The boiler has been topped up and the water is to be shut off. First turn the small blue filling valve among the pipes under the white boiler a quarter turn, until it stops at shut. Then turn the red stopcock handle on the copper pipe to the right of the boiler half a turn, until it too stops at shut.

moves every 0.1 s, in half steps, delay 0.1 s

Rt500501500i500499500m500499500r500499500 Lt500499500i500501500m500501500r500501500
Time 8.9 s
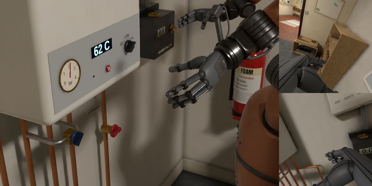C525 R546596602438536430424494565081t513490603i518589604m503590605r489590602e644528603 L515580438410539518511482598081t513510603i518411604m503411605r489410602e623526480

R492508497504504501500t500512501i500488501m500488500r500488500 L492504504495502502500t500489501i500512501m500512500r500512500
R479520493509510503500t500512501i500486501 L478510507490506505500t500488501i500514501r500512500
R462534487517516506500t500514500i500487500m500488500r500489500 L464518512485510507500t500486500i500513500m500512500r500511500
R451546482523522508500t500512500i500489500m500488500r500489500 L452526517477514511500t500488500i500511500m500512500r500512500
R448554479526524509500t500513500i500488500m500488500r500488500 L445528523474516514500t500487500i500512500m500512500r500512500
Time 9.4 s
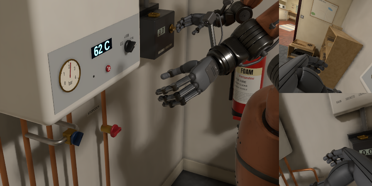C525 R537604600427540445434480573050t513508604i518570605m503572605r490572602e635531608 L506584441409536520521498598050t513492604i518430605m503428605r489428602e617527468

R450556480529526508500t500513500i500488500m500488500r500488500 L446526525474516514500t500487500i500512500m500512500r500512500
R451554482529526508500t500501500i500499500m500498500r500493500 L453526526476516515500t500488500i500511500m500512500r500512500
R454554481529526508500t501513498i500494499m500497499r500494500 L456526527476518515500t500494499i500503499m500502499r500507500
R455552478528526510500t500503500i500497500m500495500r500495500 L458524528475518517500t502480495i500511497m500506498r500505500
R456552474528524510500t500503500i500496500m500495500 L463522525477516517500t500498500i500503500m500502500
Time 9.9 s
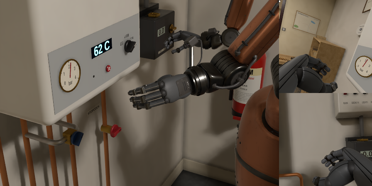C525 R525618596415544472453457577028t513521604i518560605m503563605r490561602e604544611 L494591447408530526533523592023t513476603i518443604m503439604r490441602e593527463

R459550473528524510500i500500501m500498500 L467522526477516517500t501485496i500510498m500507499
R461548473530524511500t501516496i500491498m500496499 L473520529476516519500t499507502i500497501m500501501
R461548471530522511500t500501500i500498500m500499500 L480520527476514519500i500496501
R462550469530522511500t500497501i500501500m500499500 L484520528478514520500
R463548468530522511500 L489518530478514520500
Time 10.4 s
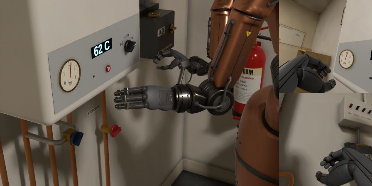C525 R512633588408538507477430568024t513522604i518557605m503559605r490559602e577565600 L486597456408520535540551576022t513477604i518444605m503443605r489442602e566533468

R465548468530520511500 L494518530477514522500
R467548469529520513500i500501500e446584432 L497520531479512522500
R465550466529520513500e451574393 L499520532479512522500
R467548467529518513500e462566368 L503520533479512522500
R469542468528518512500e478572377 L506524532481512523500e450552491
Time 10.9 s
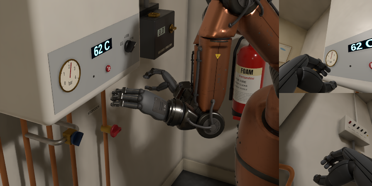C525 R502646580408521533497412547026t513520605i518559605m503559605r490559602e562587575 L486602466410510543536573559022t513478604i518443605m503443605r489442602e546545472

R472538471526516511500e489576405 L508526531484510520500e480548442
R477534475522514510500e498572434 L508520524486506516500e510540406
R480528478518512509500e502568452 L508510520486506516500e520536409
R481528481516510508500e506566460 L508508520486506516500e516538427
R483526483514510507500e510562461 L506510519489506513500e509536446
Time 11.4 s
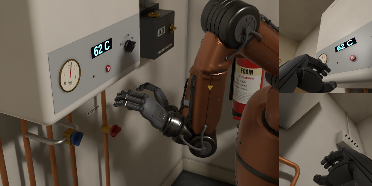C525 R496654574411504546511405529026t513520605i518559605m503559605r490559602e562607556 L488607473412502547526585546023t513478604i518443605m503443605r489442602e546556453

R486520485513508507500e511552468 L505508515492504512500e505530463
R493510489e507528481 L504504508e502516482
hold
L501498503
hold
